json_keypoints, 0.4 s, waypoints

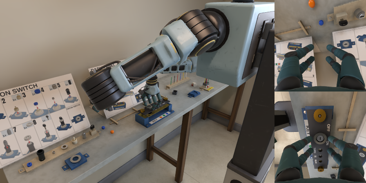R 430 -18 905, 0 -6 -100, 100 -2 0, 38, tips 18 -27 131, 19 27 131, -19 27 131, -19 -27 131. L 541 240 951, 52 -14 -84, 26 96 0, 31, tips 18 24 131, 19 -24 131, -19 -24 131, -19 24 131. Base. Camera -204 710 1454, 65 -63 -44, -69 -72 1
{"right": {"points": [429.1, -10.1, 1025.2, 400.4, -17.4, 905.3, 458.7, -18.3, 905.6], "thumb": [18.3, -27.0, 130.7], "index": [18.6, 27.4, 131.0], "middle": [-18.6, 27.1, 130.8], "ring": [-18.6, -26.9, 130.6]}, "left": {"points": [478.5, 257.6, 1051.5, 548.2, 264.9, 950.8, 534.8, 215.6, 950.9], "thumb": [18.1, 23.6, 131.2], "index": [18.6, -23.7, 131.2], "middle": [-18.6, -23.5, 130.8], "ring": [-18.6, 23.6, 131.0]}, "base": [0.0, 0.0, 0.000]}

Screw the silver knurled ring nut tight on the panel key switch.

{"right": {"points": [438.2, -4.8, 1025.4, 428.8, -33.6, 905.7, 460.6, 15.1, 905.6], "thumb": [18.3, -26.8, 130.7], "index": [18.6, 27.8, 131.2], "middle": [-18.6, 27.2, 130.7], "ring": [-18.6, -27.0, 130.6]}, "left": {"points": [478.3, 257.5, 1051.7, 548.1, 265.0, 951.0, 534.6, 215.5, 951.0], "thumb": [18.1, 23.4, 131.2], "index": [18.6, -24.2, 131.2], "middle": [-18.6, -23.3, 130.8], "ring": [-18.6, 23.7, 130.9]}, "base": [0.0, -0.1, 0.000]}
